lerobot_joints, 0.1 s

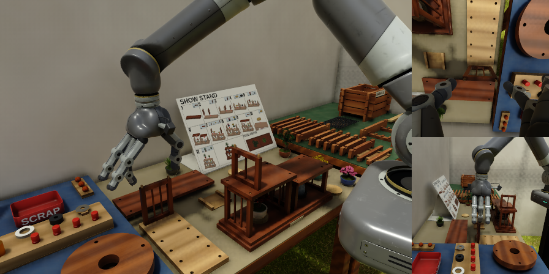R joints 5 36 29 93 -38 66 -64, 622 163 168, 0 0 -100, 24 97 0, 103, tips 0 -64 176, 30 124 157, 0 62 178, -30 124 157. Torso joints 715. Base. Camera 61 625 524, 60 -72 -35, -78 -63 -3
{"j1.pos": 4.6, "j2.pos": 36.1, "j3.pos": 28.6, "j4.pos": 92.9, "j5.pos": -37.6, "j6.pos": 66.0, "j7.pos": -64.0, "grip.pos": 68, "thumb_x.pos": 0.0, "thumb_y.pos": -64.4, "thumb_z.pos": 175.7, "index_x.pos": 30.3, "index_y.pos": 124.3, "index_z.pos": 157.0, "middle_x.pos": 0.0, "middle_y.pos": 61.9, "middle_z.pos": 178.1, "ring_x.pos": -30.3, "ring_y.pos": 124.2, "ring_z.pos": 157.0, "t1.pos": 714.6, "forward.pos": 0.0, "left.pos": 0.0, "turn_left.pos": 0.0}

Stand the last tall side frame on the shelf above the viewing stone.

{"j1.pos": 4.7, "j2.pos": 36.0, "j3.pos": 28.5, "j4.pos": 93.2, "j5.pos": -37.5, "j6.pos": 65.5, "j7.pos": -63.6, "grip.pos": 68, "thumb_x.pos": 0.0, "thumb_y.pos": -63.3, "thumb_z.pos": 175.6, "index_x.pos": 30.3, "index_y.pos": 124.3, "index_z.pos": 157.0, "middle_x.pos": 0.0, "middle_y.pos": 62.5, "middle_z.pos": 178.1, "ring_x.pos": -30.3, "ring_y.pos": 124.4, "ring_z.pos": 156.8, "t1.pos": 714.6, "forward.pos": -0.1, "left.pos": 0.0, "turn_left.pos": 0.0}
